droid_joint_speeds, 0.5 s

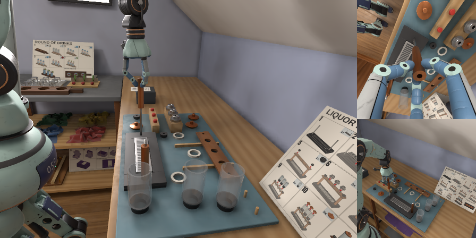R joints -21 1 120 -7 49 25, 359 125 244, 7 -2 -100, 100 0 7, 14, tips 0 -12 145, 16 9 146, -12 8 145. Torso joints 285. Base. Camera 328 -634 449, 21 89 -41, 98 -20 7

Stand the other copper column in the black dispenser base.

[0.03, 0.30, 0.19, -0.07, -0.49, 0.07, 1.00, 0.002, -0.003, 0.002, -0.001, 0.003, 0.000, -0.002, 0.001, 0.002, 0.000, 0.000, 0.000, 0.000]
